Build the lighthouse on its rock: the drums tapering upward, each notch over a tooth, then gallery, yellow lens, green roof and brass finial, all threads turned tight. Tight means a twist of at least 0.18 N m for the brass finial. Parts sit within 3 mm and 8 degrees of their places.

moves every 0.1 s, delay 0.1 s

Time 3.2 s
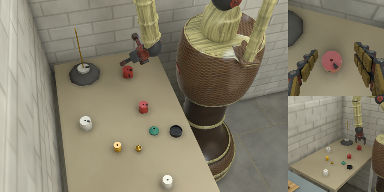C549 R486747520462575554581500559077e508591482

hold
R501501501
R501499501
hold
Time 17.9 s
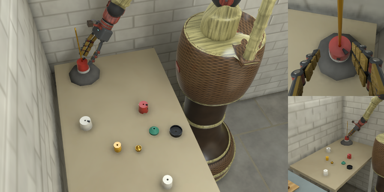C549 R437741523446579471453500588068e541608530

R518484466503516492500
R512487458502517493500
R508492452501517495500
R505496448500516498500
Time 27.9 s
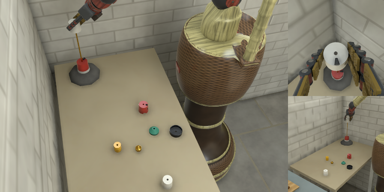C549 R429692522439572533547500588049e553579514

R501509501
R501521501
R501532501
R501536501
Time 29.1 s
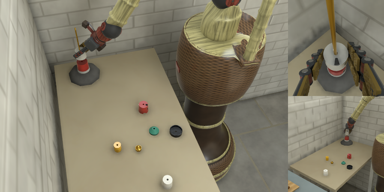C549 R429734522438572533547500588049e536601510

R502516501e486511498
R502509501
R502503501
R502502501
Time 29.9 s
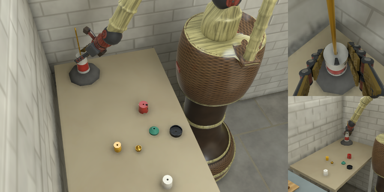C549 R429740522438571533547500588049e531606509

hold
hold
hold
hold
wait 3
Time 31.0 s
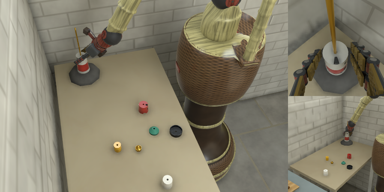C549 R429741522439572533547500588062e531606510

hold
hold
R511495496
R523491490500500500504
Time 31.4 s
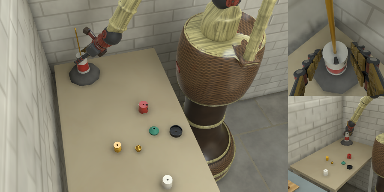C549 R429741521439572533547500588062e531606510

R535491483500499500500
R542494478
R546499475500498499500
R546502473500498499500
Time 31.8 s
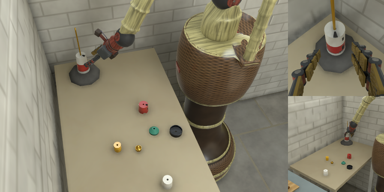C549 R445738513438572532546500589066e540601507

R545503471499497499500
R543502470499497499500
R542502468499497499500
R542503467500497498500
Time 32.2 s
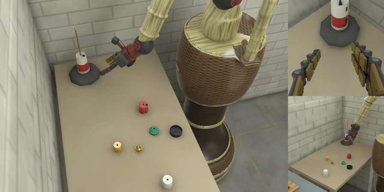C549 R463740500438572529543500590066e550598502

R542503467500497498500
R541502466499497499500
R541503466499496499500
R541503466499496498500
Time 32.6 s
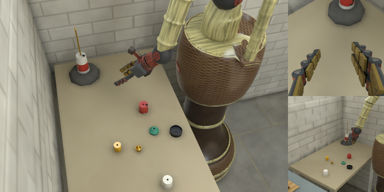C549 R481741485437573526539500592066e557596496

R541503466499496498500
R539504466499496498500
R536508469
R530510473499497499500
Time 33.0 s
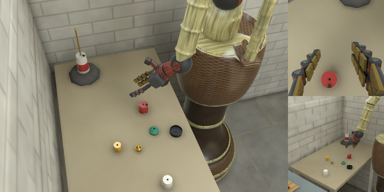C549 R498743470437574522534500594066e564595488

R522511480
R515511488
R507506495500499499500
hold
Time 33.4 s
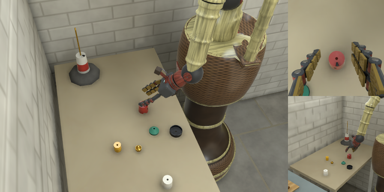C549 R506748462437575521531500595066e567599481

hold
hold
R499510502
R497522503
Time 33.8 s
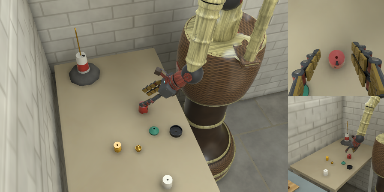C549 R506749462437575520531500595066e567599480

R497528503
R498527502
R500521502
R501513502
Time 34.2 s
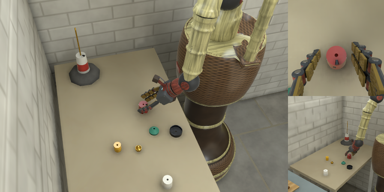C549 R505761463437575521531499595066e564608476

R501504501
Re478491465
hold
R501499501499500500460
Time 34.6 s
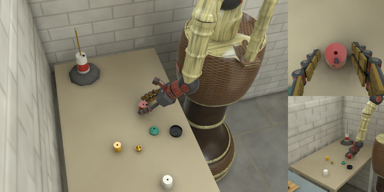C549 R505763463437575520531500595066e563612475

R501499501500500500460
R500499502500500500460
R500498501
hold
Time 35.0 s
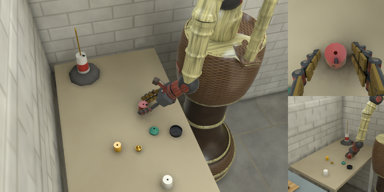C549 R505764463437575520531500595065e563612475

R501498501500500500460
R501499501500500500460
R501499501500500500460e479490464
R501499501500500500490
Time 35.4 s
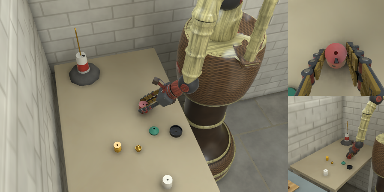C549 R505763463437575520531500595044e563612475

R501499501500500500490e479490464
R501499501500500500490e479490464
Re479490464
Re479490464
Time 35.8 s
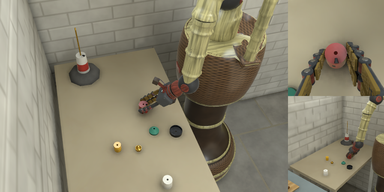C549 R505763463437575520531500595043e563612475

Re479490464
Re479490464
Re479490464
Re479490464
Re479490464
Re479490464
Re479490464
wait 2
R499486502
R497471503500499499500
R492457505499498499500
R487449510500496499500
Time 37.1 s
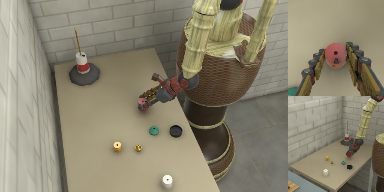C549 R504756463438576519530500596043e564606478

R480449515500494499500
R473453518500493499500
R468457521500491499500
R466459523500490498500
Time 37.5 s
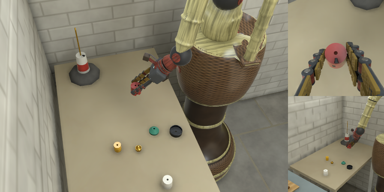C549 R494736470438578512520500598043e566589493

R466461525500490498500
R466462526500489499500
R466462526500489500500
R466462526500489500500
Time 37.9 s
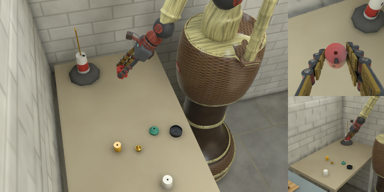C549 R479720481440580501503501600043e569578507

R465464527501488500500
R464466528501487500500
R463467530500487501500
R463469531500487502500
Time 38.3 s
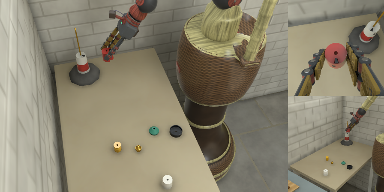C549 R464705492441580490484500599043e571571515

R463471533500487503500
R463472533499487503500
R462474534499486503500
R461477534499486503500
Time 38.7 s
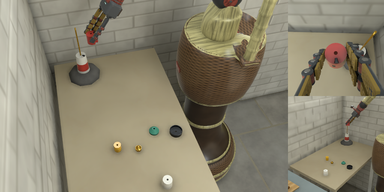C549 R447693506442578477464501593043e570574520

R464482532499487503500
R467485529499489503500
R475490522499492503500
R484494515499495502500
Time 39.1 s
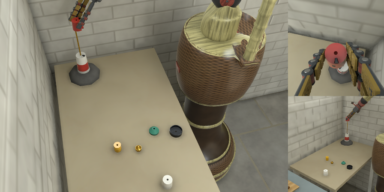C549 R432687520446576465447500585043e558578526

R494497508500498502500
R499497502
Re504517499
R501498499500500500500
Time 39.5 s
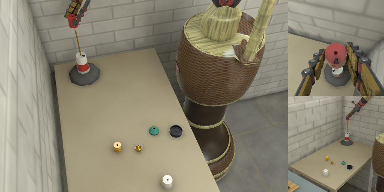C549 R428686523445575463444500583043e554580528

R501498500
hold
Re502513500
Re502513500
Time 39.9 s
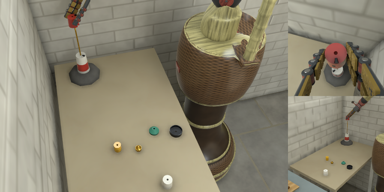C549 R428686523446575463444500583043e554581528

hold
hold
R502500500
R502503500
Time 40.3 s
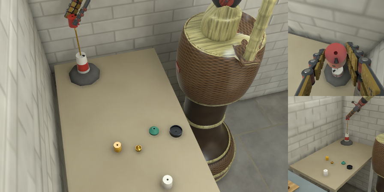C549 R428686523446575463444500583043e555583528

R501504500
R501504500
R501503500
R502503500
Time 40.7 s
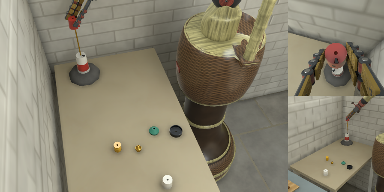C549 R428689523446575463444500583043e555584528

R502503500
R502503500
R501504500
R501505500
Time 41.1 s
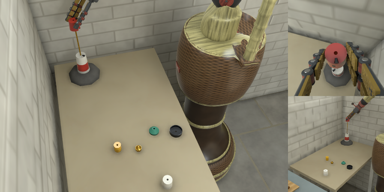C549 R429691523446575463444500583043e554585528

hold
hold
hold
hold
hold
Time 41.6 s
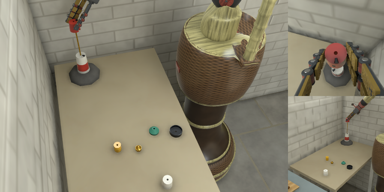C549 R429692523446575463444500583043e554586528

hold
hold
R502498500
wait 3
R501511500
R501526500
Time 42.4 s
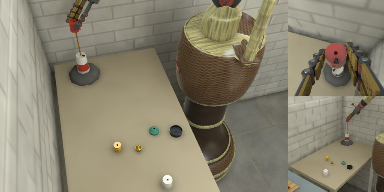C549 R429692523446575463444500583043e554586528

R501538499
R501542500
R502546500
R502545500
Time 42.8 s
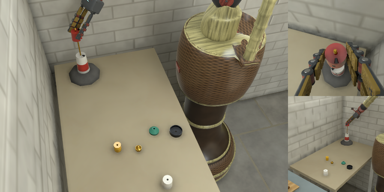C549 R429707523446576463444500583043e548593529

R502540500
R502534500
R502524500
R502515500
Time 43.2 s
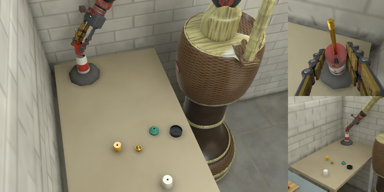C549 R429726523446576463444500583043e542604531

hold
R502500500
hold
hold
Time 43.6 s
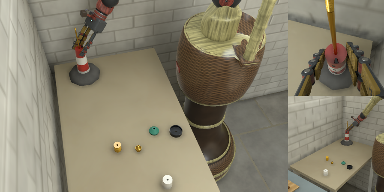C549 R429730523445575463444499583043e541607531

R501501500500500499514
hold
hold
R502501499499500500500
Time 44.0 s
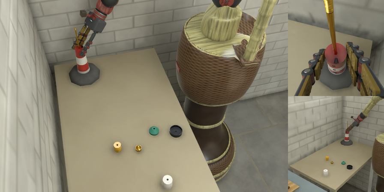C549 R429730523446576463444500583043e541607531

hold
hold
R501498500
hold
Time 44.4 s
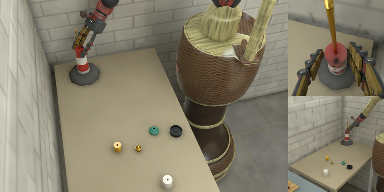C549 R429731522446575463444500583058e541607531

hold
hold
hold
R507487503
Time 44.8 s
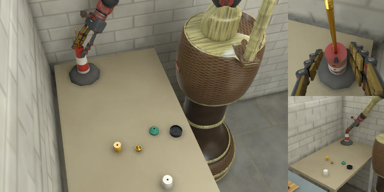C549 R429730523446575463444500583057e541607531

R515477505500500500504
R527473504500497501500
R539479498500492501500
R544489485500489500500
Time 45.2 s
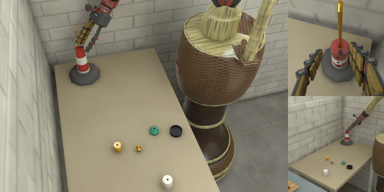C549 R437723524446575461441500581059e548601531

R544499472499487500500
R541506461499486500500
R537507456499487500500
R534506453499487500500
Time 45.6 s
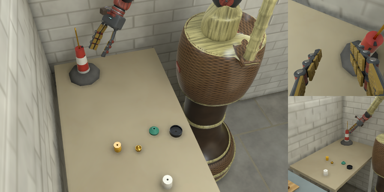C549 R455723511453574452428499569061e557597528

R533506452499488500500
R532506452499488500500
R531507451499489500500
R529507451499489500500
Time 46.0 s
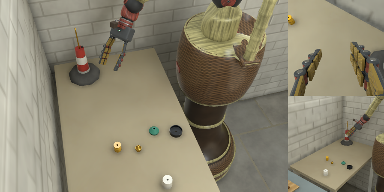C549 R468726491462574445417499556061e560595523

R529508451499489500500
R529508451499488500500
R529508451499488500500
R529508452499489500500
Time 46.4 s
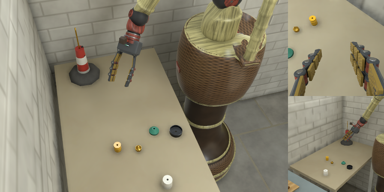C549 R479730469471574439409499542061e560594518

R530508452499489500500
R529508451498489500500
R529509451498489500500
R528508452499489500500
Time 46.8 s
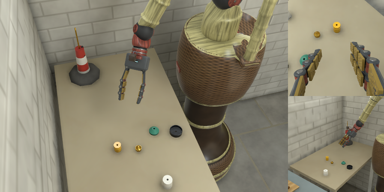C549 R491734448481574435404500528061e559596511

R528508452499489500500
R528507452499489500500
R529507452499489499500
R528507451498489500500
